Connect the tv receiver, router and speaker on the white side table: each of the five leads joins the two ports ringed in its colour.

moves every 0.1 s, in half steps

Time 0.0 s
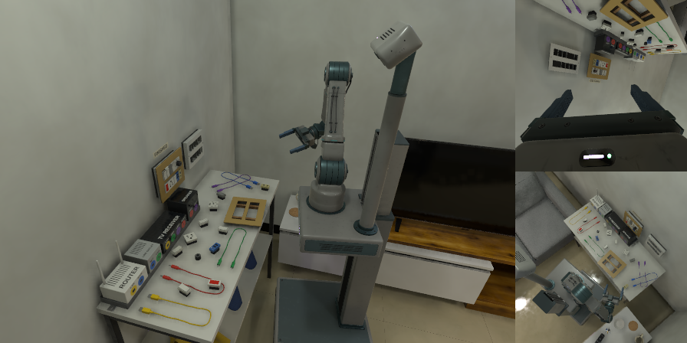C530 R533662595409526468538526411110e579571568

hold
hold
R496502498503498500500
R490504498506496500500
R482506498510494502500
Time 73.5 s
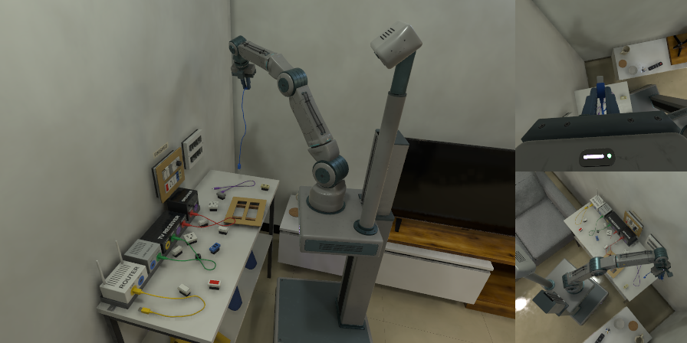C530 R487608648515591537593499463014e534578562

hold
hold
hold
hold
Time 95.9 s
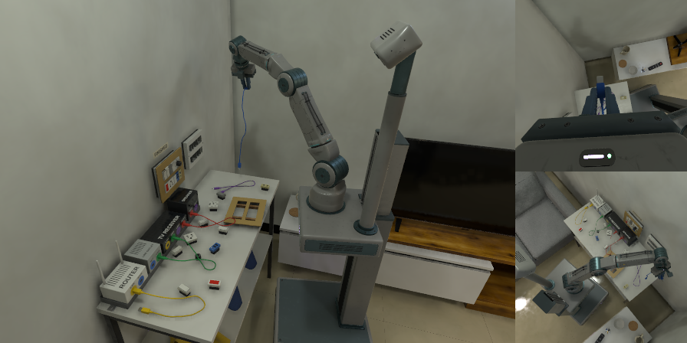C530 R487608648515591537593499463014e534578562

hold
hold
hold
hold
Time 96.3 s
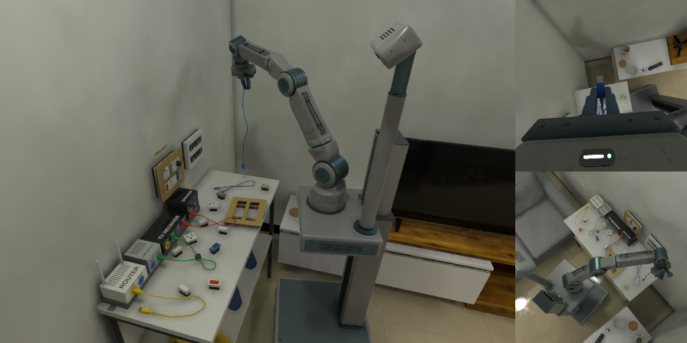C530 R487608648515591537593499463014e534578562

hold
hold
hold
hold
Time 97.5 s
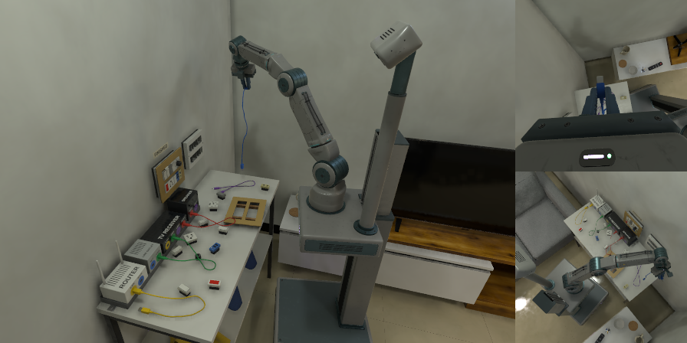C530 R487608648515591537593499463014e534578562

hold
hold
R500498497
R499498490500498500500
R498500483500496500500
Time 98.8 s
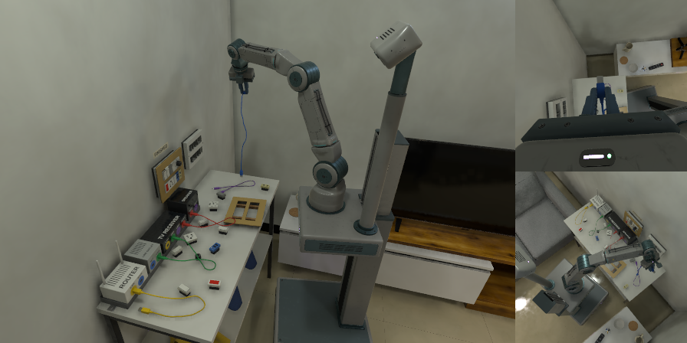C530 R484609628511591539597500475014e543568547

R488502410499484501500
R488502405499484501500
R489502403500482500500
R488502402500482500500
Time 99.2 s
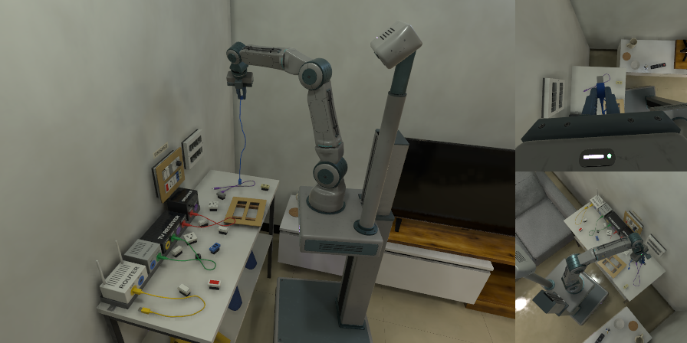C530 R482610608505591541599500487014e552564536

R488502402499482499500
R488502402499484499500
R488502402500484500500
R487502400500482500500
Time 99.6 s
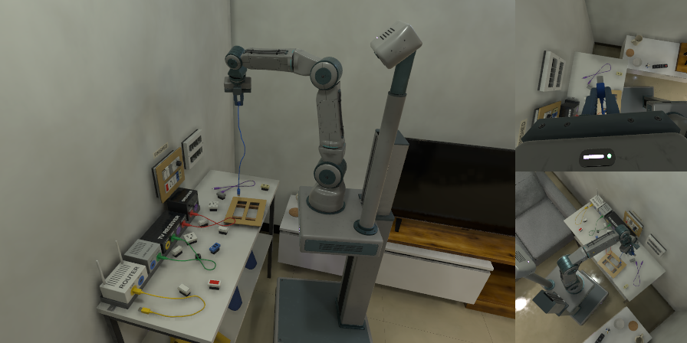C530 R479610587500591541600500499014e560561529

R487502400500482500500
R488502402499484501500
R489504401497482500500
R489502401499482499500
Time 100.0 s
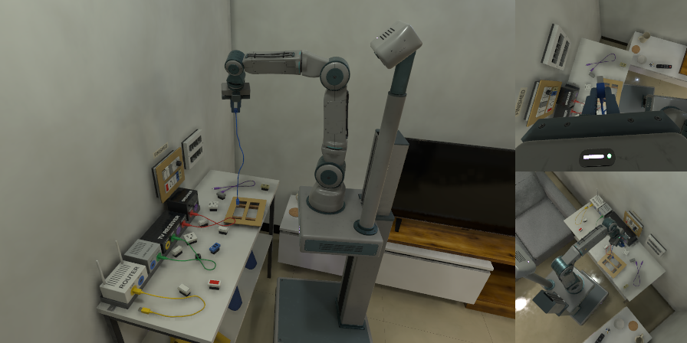C530 R477611566494591541599500513014e566561525

R487502400500482500500
R487504400500484500500
R488504402500484500500
R488502402500482500500
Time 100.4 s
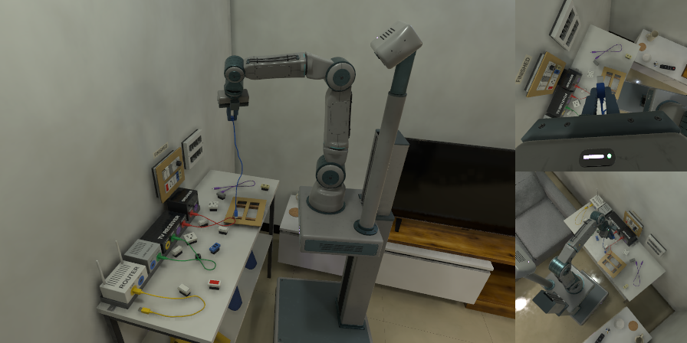C530 R474611545490591540597500525014e568560523

R488502402500482500500
R487504400497482500500
R485508402497482500500
R482516405500482500500
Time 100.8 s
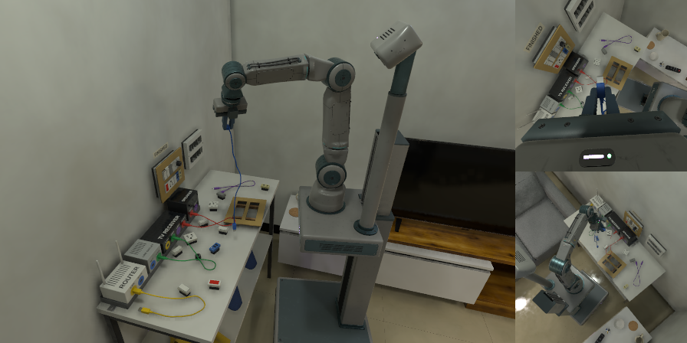C530 R471612523484591538593500538014e566561521

R476534413500484500500
R470550424500484500500
R465566439500486500500
R462576453500488500500
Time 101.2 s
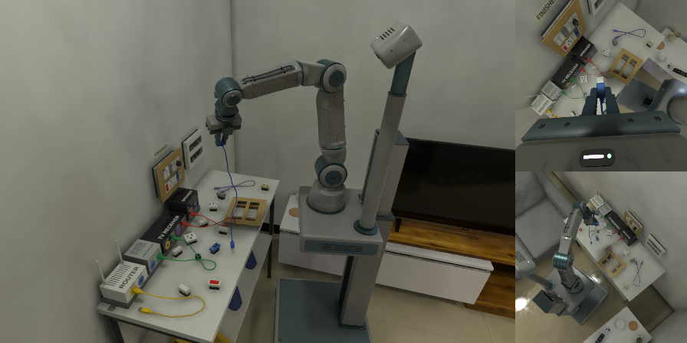C530 R465622507480591537588500548014e558562520

R462582462499490501500
R460586466499490501500
R462586467499490501500e439518499
R460584466500490500500
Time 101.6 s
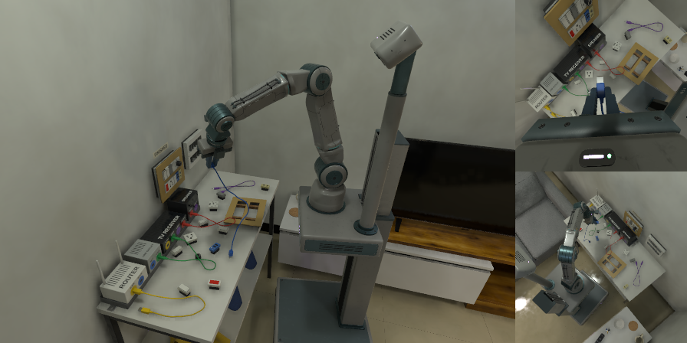C530 R457640499477591535584500554014e545565519

R462584467500490500500
R462584465501490501500
R462584465500490503500
R460584466499490501500
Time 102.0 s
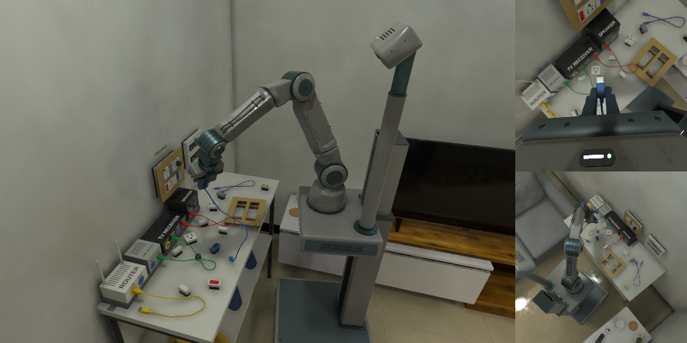C530 R449659491475591534580500560014e531571516

R460584469500492500500
R460586466500492500500
R460586466499490501500
R462584467499490501500
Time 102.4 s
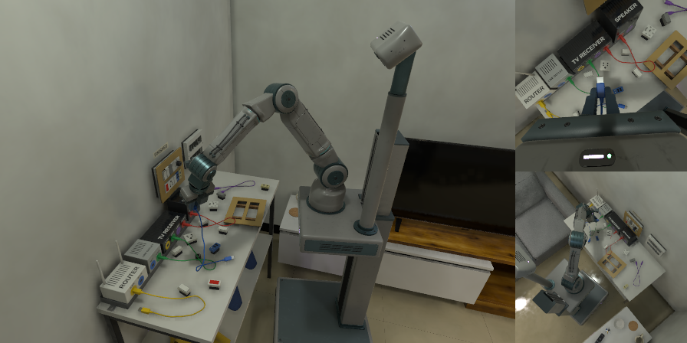C530 R440677484473591532576500565014e518580511

R463582466500488500500e441552478
R460584463501488501500e443556477
R460584460500484503500
R462580456499478501500
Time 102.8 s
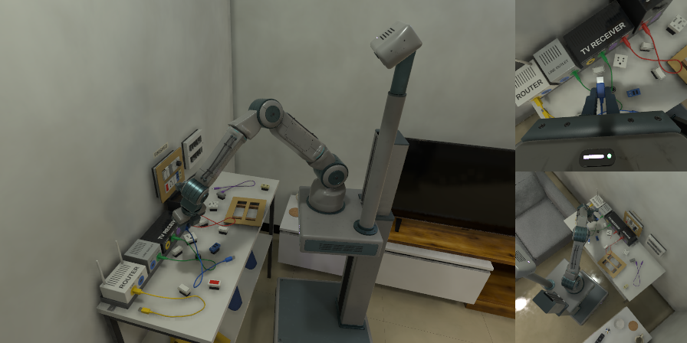C530 R432695476469590530569500572014e505592505

R465574451499470501500
R464572446499464501500
R467566446500462503500
R468562448501462501500
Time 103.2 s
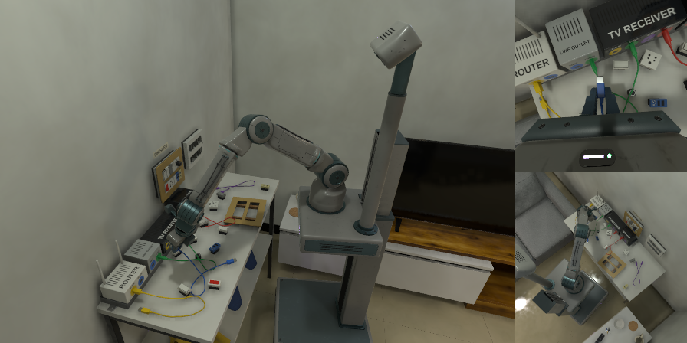C530 R424711465463590521550500587014e498603500

R468564454500462500500
R463566463499464501500e466560499
R459552486499476501500
R462532503499488501500
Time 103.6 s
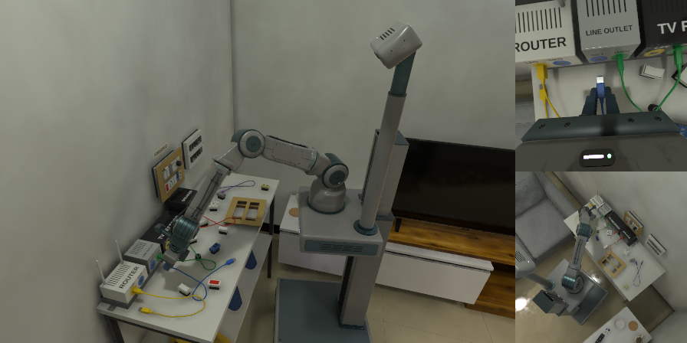C530 R417724458459590512528500596014e491616498

R473514506
R486506505
hold
hold
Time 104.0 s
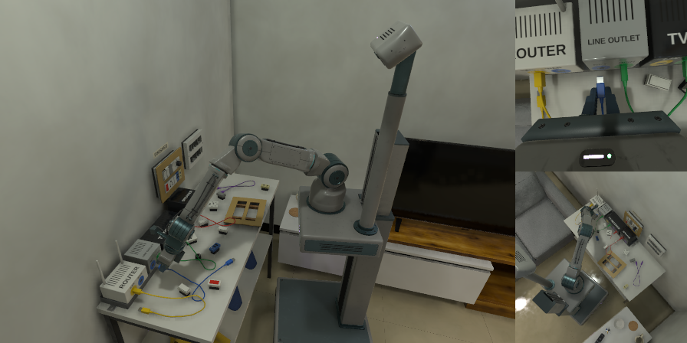C530 R413726459458590511526501597014e489619499

hold
R496500504
R488502508
R484502509
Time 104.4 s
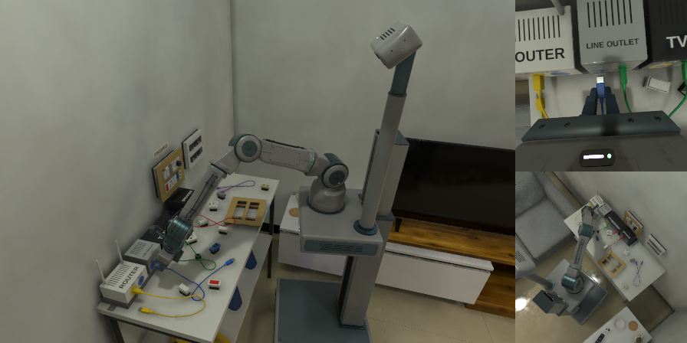C530 R411726460458590511526501597014e489620500

R486500508
R487498504
R487498504
R487500504
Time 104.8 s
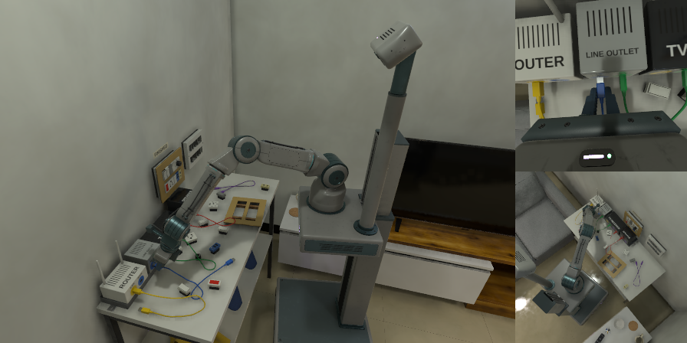C530 R409726461458590511526500597014e488621501

R486500505
R483500505500500500500
R481500506
R479500506
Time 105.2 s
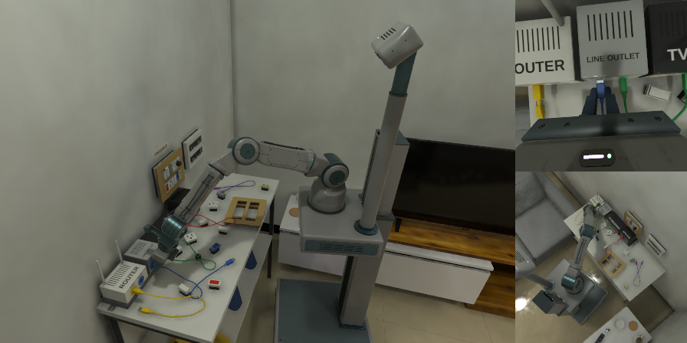C530 R407726461460591511526500597014e487623501

R474500508
R470500509
R470500509
R470500509
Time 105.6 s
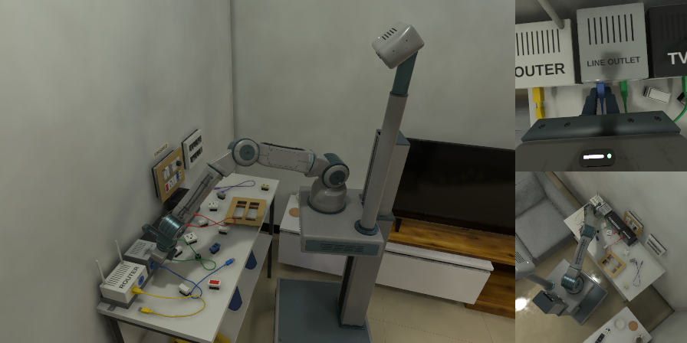C530 R406726461461591511526500597014e486625501

R473500509
R481500506
R488500505
R494500503
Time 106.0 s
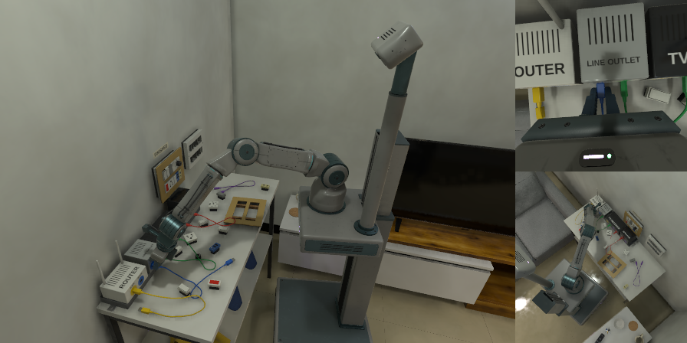C530 R406726461460591511526500597014e486624502

R497500503
R497500503
R497500503
hold
R497500503
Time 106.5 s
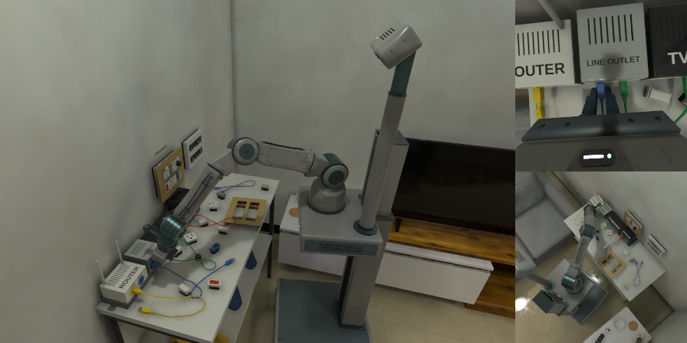C530 R406726461459591510526501597014e487623501

R499500501501500501512
R500498500
R504494499
R519478496500506500500
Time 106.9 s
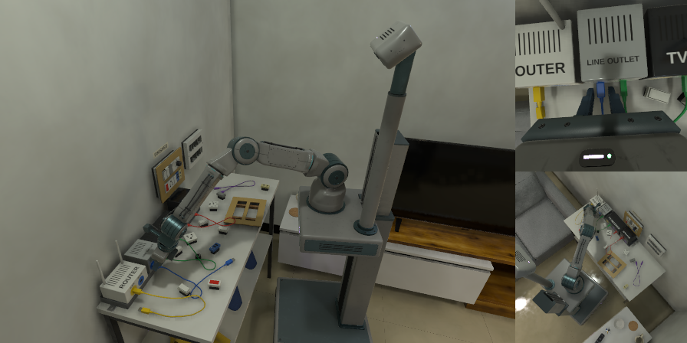C530 R407726461459590511526500597026e487623501

R533466500500514500500
R541472503500526500500
R542488510500534500500e515476486
R539498513499538499500
